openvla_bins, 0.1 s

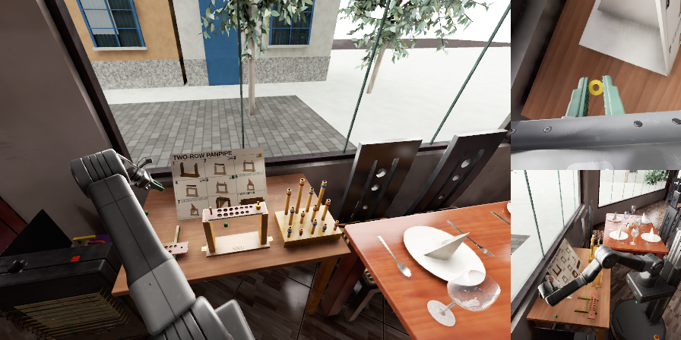R -465 85 986, 43 50 75, 58 48 -66, 17. Base. Camera 766, 0 -81 -59

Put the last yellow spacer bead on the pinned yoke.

138 126 113 128 132 131 17 128 128 128
